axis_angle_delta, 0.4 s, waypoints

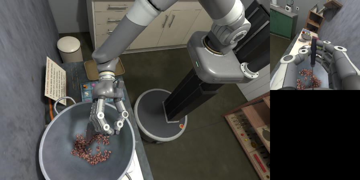R 593 373 425, -4 97 -23, 93 12 36, 9, tips 0 -22 175, 30 11 178, 0 11 178, -30 11 177. Base. Camera 615 505 950, -21 -47 -86, -98 11 18

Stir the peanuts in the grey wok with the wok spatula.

position: -2.8 0.7 2.2; rotation: 0.69 0.71 -0.11 9.3; gripper: 0.0; thumb: 0.0 2.9 -1.4; index: 0.0 -1.6 -0.8; middle: 0.0 -1.9 -0.9; ring: 0.0 -1.4 -0.6
